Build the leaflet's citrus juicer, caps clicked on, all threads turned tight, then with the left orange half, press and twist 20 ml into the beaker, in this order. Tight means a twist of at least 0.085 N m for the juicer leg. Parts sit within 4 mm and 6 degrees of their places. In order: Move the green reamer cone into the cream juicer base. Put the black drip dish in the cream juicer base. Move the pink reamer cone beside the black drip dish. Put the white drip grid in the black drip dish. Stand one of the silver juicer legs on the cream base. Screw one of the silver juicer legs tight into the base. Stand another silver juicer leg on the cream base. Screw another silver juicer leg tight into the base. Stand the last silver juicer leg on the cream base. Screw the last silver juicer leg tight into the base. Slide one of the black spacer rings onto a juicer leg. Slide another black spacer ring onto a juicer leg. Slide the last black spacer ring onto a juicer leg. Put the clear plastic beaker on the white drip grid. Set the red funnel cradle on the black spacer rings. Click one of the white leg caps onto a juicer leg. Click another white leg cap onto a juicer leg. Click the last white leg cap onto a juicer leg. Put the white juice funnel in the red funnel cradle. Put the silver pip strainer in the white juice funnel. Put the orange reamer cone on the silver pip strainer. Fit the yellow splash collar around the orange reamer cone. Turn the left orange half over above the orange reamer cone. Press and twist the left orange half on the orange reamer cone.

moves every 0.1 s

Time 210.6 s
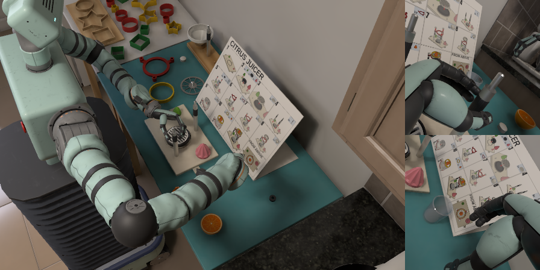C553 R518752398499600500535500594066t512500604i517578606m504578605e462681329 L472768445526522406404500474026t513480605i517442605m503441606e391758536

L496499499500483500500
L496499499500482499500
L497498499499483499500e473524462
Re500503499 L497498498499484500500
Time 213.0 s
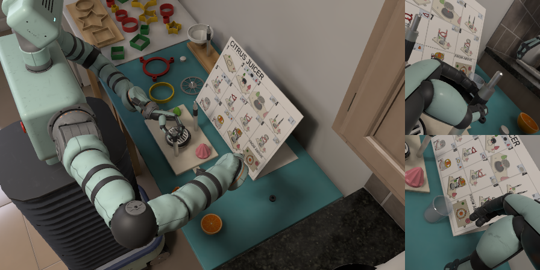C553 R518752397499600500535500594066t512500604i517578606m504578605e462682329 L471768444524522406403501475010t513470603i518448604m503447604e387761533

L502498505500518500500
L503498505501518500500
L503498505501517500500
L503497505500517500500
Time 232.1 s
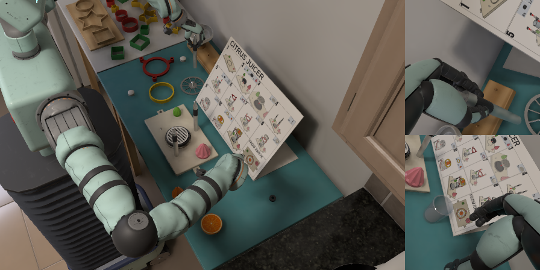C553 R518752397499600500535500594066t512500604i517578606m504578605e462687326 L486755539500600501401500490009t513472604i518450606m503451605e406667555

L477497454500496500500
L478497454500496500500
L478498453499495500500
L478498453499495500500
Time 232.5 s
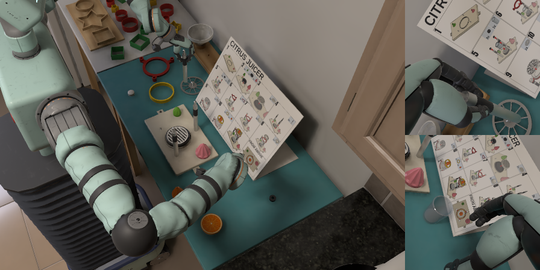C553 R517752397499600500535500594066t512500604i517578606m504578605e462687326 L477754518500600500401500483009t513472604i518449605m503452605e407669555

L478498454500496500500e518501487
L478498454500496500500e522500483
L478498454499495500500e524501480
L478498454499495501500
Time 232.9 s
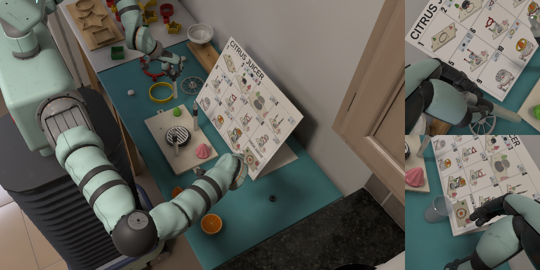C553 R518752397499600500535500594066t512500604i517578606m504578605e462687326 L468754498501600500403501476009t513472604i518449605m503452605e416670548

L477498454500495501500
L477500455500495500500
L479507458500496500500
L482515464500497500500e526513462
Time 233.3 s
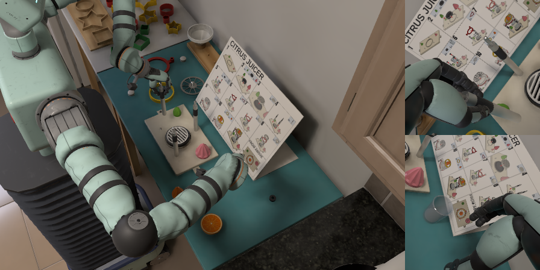C553 R518752397499600500535500594066t512500604i517578606m504578605e462687326 L459755478500600500405500469009t513472604i518449605m503452605e428672534

L488520478e517517474
L495520492500499500500
L498512499
hold
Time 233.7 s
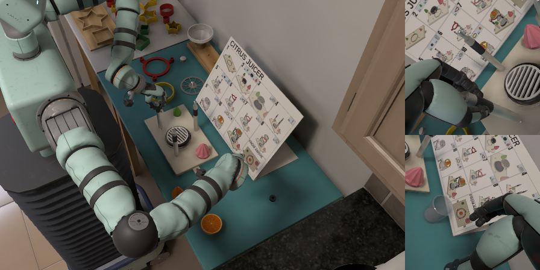C553 R518752397499600500535500594066t512500604i517578606m504578605e462687326 L456763472500600501406500467009t513472604i518449605m503452605e433679527

hold
hold
L498500501
L498502502
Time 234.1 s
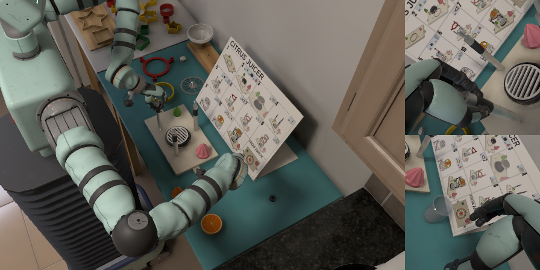C553 R518752397499600500535500594066t512500604i517578606m504578605e462687326 L456764472500600501405500467009t513472604i518449605m503452605e433679527

L498503502
L498503501
L499502501
L499501500
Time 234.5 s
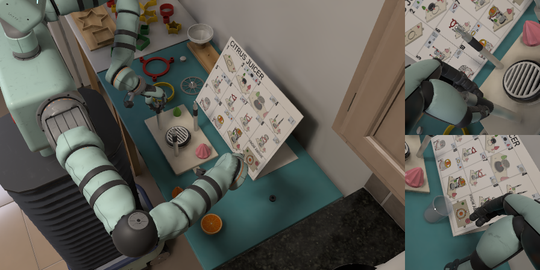C553 R518752397499600500535500594066t512500604i517578606m504578605e462687326 L456765473500600500405500467009t513472604i518449605m503452605e433681527

L498500500
hold
hold
L499501500499500500500
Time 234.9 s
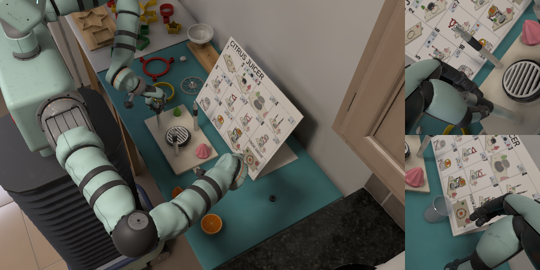C553 R518752397499600500535500594066t512500604i517578606m504578605e462687326 L456766473500600500405500467009t513472604i518449605m503452605e433681527

L500502499
L500501499
hold
hold
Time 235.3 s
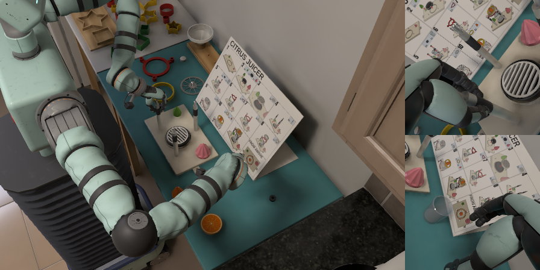C553 R517752397499600500535500594066t512500604i517578606m504578605e462687326 L456767472500600500405500467009t513472604i518450605m503452605e433682527

L499499499500522500500t503487496i499509497m500504498e492496515
L499499499500544500500t503486495
L498499500499553500500e481483529
L498499500499554499500
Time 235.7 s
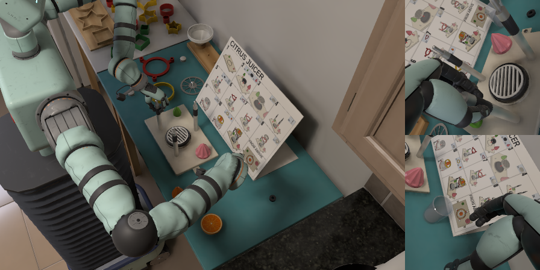C553 R517752398499600500535500594066t512500604i517578606m504578605e462687326 L456767472499600500402499519008t514472604i517450605m503452604e427678536

L499499499499554499500i500510497e491474508
L499499499500554500500t501486495
L498499500500554500500
L498499500499553500500
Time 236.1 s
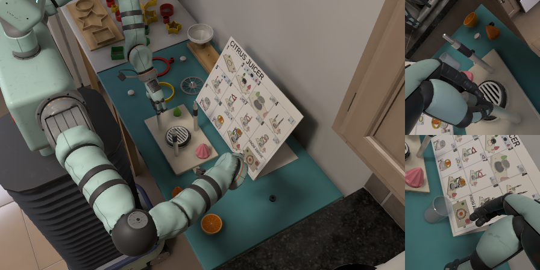C553 R518752397499600500535500594066t512500604i517578606m504578605e462687326 L456767472501600500446500584008t514472604i518451605m503453604e426667536

L498499500500554501500
L498499500500554501500t500486495i499508497m500502499
L498499500500553500500
L498499501500553500500t500487496i499507497
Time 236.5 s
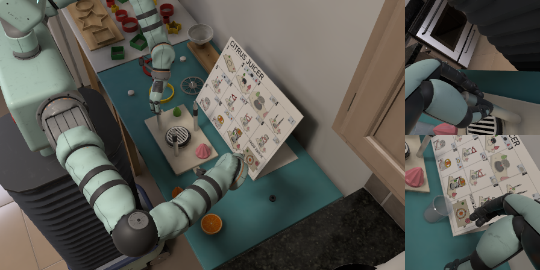C553 R518752397499600500535500594066t512500604i517578606m504578605e462687326 L456767472500600499524501597008t514472604i518451605m503453604e432666526

L498499501501553500500t500488496
L499499500501553500500e514514468
L498499500500554500500t501487496i500509497m501503499e511520475
L499499500500554500500t501486495i500510497e509521476
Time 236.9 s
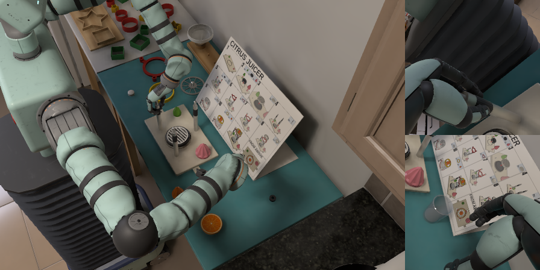C553 R518752397499600500535500594066t512500604i517578606m504578605e462687326 L456767473500600499587501550008t514472604i518450605m503452604e437672514

L499499500501553500500t501485495
L498499500501549499500t500489496i499507497e507505468
L498499500501532499500t500496499i499502499m500501499
L499499500501510500500t500501500i500499500m500499500
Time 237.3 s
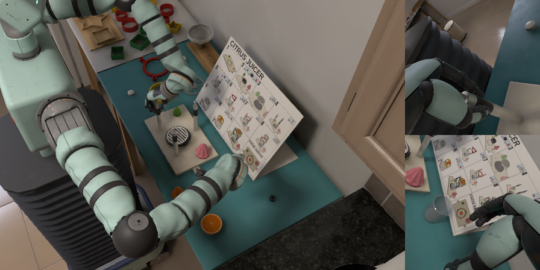C553 R518752397499600500535500594066t512500604i517578606m504578605e462687326 L456767473500600499599500485009t514472604i518450605m503452604e440674503

L499499501500482500500t500501500i500499500
L498499501500461500500t500502500i500498500m500498500
L498499501500452500500t500502500i500498500m500497500
L498499501500450500500t500503500i500497500m500497500
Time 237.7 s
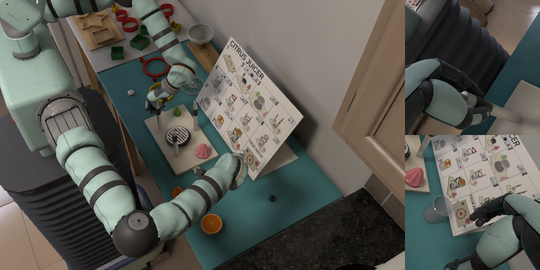C553 R518752397499600500535500594066t512500604i517578606m504578605e462687326 L456767473500600500595500531014t514475604i518447605m503449605e438676514

L498498500500450500500t500502500
L498498499499450500500t500501500m500498500
L498498499499450500500m500498500
L498498500499450500500t499500500m500498500
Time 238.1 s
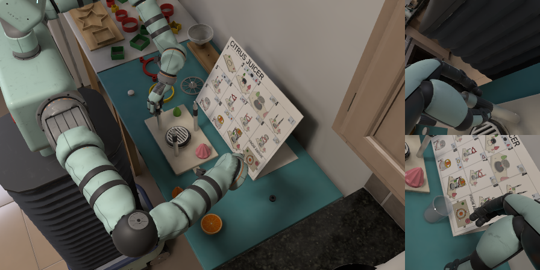C553 R518752397499600500535500594066t512500604i517578606m504578605e462687326 L456767472500600501548500588018t514476604i518445605m503446605e431676530

L498498500499450500500
L498498500499450500500i499499500
L499498499499450500500m500499500
L499498498499450500500
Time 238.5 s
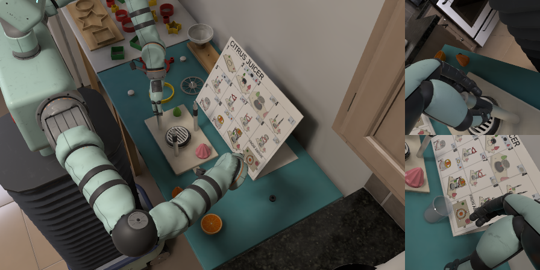C553 R517752398499600500535500594066t512500604i517578606m504578605e462687326 L456767472499600500475500597019t513476604i518445605m503445605e427668535

L499498499500450499500t500501500
L499499500501450499500
L499499501501450500500
L499499502500451500500t500497500i500503500m500502500
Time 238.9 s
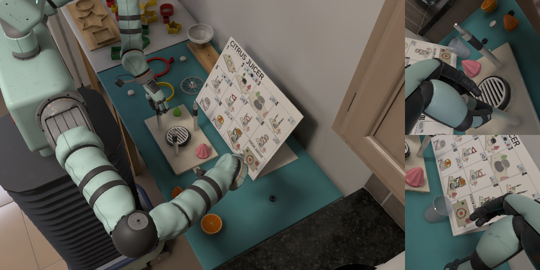C553 R518752397499600500535500594066t512500604i517578606m504578605e462687326 L456767472499600499416500554021t513477604i517444605m503444605e431661525

L499499502500451499500t500495500i500505500m500504500e507526499
L499499502501450499500i500505500e505540508
L498499502502450500500t500501500i500504500m500504501e509535494
L498499500502454500500t500496499i500502499m500499500
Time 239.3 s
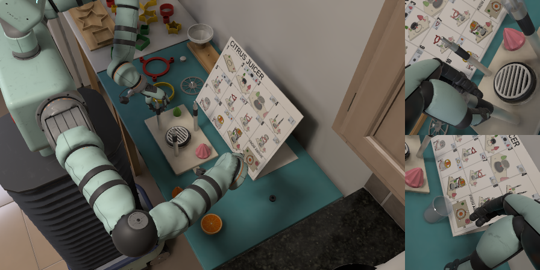C553 R517752398499600500535500594066t512500604i517578606m504578605e462687326 L456767472500600499402500482014t513475605i517449606m503448605e434673524

L498499499501472500500t501485496i500508497m500502499
L498498499501490500500t503475490i499514493m500506496
Lt504475489i499516493
Lt503483493i500512495m501504498
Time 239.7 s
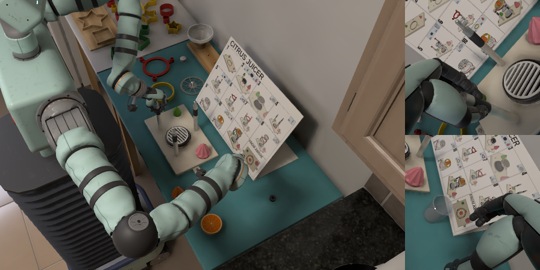C553 R518752397499600500535500594066t512500604i517578606m504578605e462687326 L456767472499600500409499458008t512471604i517451604m503450604e436676519

Lt503482493i500514495m501505498
Lt503479491i499515494m501506498
L499498501500504500500
L499498501500523500500t503478490i499516493
